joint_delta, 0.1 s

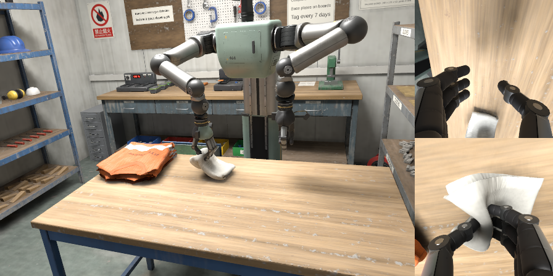R joints 79 16 -104 88 -73 -10 65, 499 -50 893, 0 0 -100, -11 99 0, 16, tips 0 -15 143, 23 15 146, 0 19 147, -23 16 146. L joints 103 57 -125 121 -66 -6 -20, 421 300 963, 0 0 -100, 98 17 0, 45, tips 0 32 145, 23 -31 147, 0 -31 146, -23 -31 147. Torso joints 847. Base. Camera 1649 658 1449, -81 -48 -33, -49 87 -8

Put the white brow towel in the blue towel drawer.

R552525475577502528551485t500509497i500495499m500493498r500496499 L500500500501500500501499t500499500m500500500r500501500 B500500500
